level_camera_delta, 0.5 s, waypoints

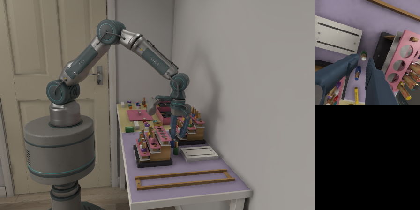R 92 430 1002, -4 100 -1, -98 -4 -20, 24. Base. Camera 1305, 1 28 96, 100 -3 0

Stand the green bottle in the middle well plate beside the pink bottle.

R505537500500500500500 B500500500
